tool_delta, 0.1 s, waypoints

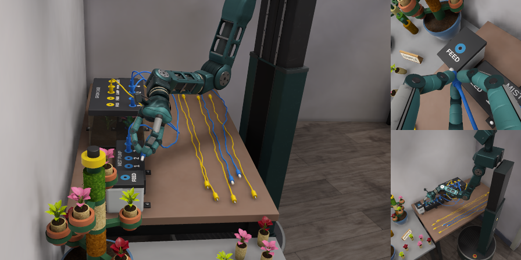R -95 600 1036, -21 72 -66, -42 54 73, 8, tips 0 -11 150, 9 5 151, -13 7 152. Base. Camera 1529, 4 45 89, 100 -8 0

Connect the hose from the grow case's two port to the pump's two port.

R511529482473486517511t500521487i472484477m531481475 B500500500
